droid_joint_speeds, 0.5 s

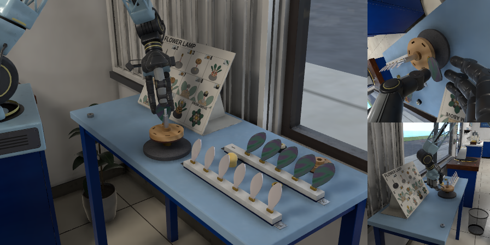R joints -18 34 10 114 -41 65 -19, 569 91 134, -9 -62 -78, 21 75 -62, 27, tips 0 -8 174, 30 50 178, 0 43 178, -30 50 178. Torso joints 504. Base. Camera 132 -1178 640, 34 85 -40, 92 -38 -3

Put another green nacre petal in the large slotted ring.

[0.12, 0.00, -0.03, -0.37, 0.32, 0.39, -0.13, 0.82, 0.000, 0.000, 0.000, 0.000, 0.000, 0.000, 0.000, 0.000, 0.000, 0.000, 0.000, 0.000, 0.000, 0.000, 0.000, 0.000]
